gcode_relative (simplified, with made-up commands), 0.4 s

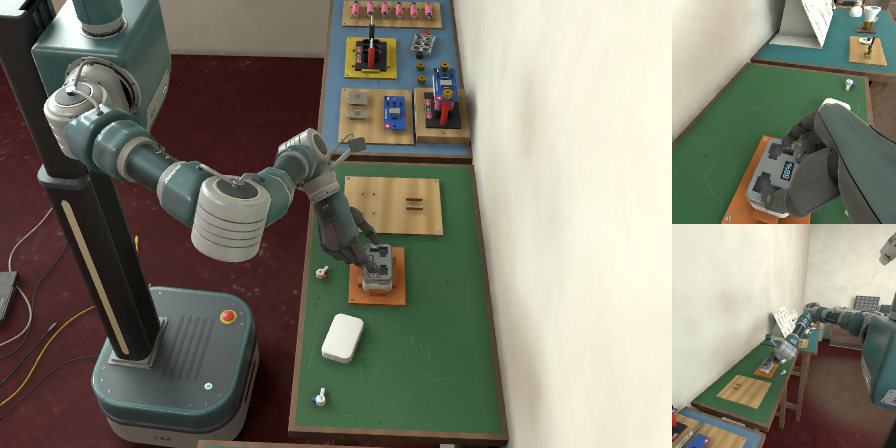R 540 -161 65, 62 4 -79, 8 -100 2, 34, tips 15 12 124, 15 80 125, 6 43 74, -10 40 66, -21 39 59. Base. Camera 580 -992 1049, -9 67 -74, 99 13 0

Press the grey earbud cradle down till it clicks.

G91 G1 X1.5 Y0.6 Z-10.3 A0.0 B0.0 C0.0 S33.5
M100 (thumb) -0.6 -2.9 0.5
M100 (index) -0.4 4.2 0.4
M100 (middle) 0.0 1.0 -0.1
M100 (little) -0.3 0.0 0.9
